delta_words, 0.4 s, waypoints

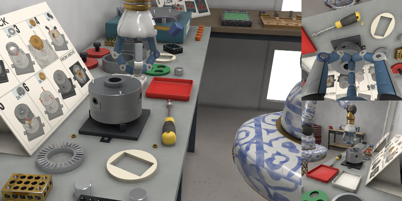R -32 275 731, -3 100 -2, -80 -4 -60, 4, tips 0 -11 133, 8 5 132, -9 5 133. Base. Camera 426, 0 42 91, 100 0 0

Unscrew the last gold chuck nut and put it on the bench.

R right 7 down 3 near 35 tipnear 1 cw 51 tipright 2 close 4t500505497i491496493m508496495 B500500500
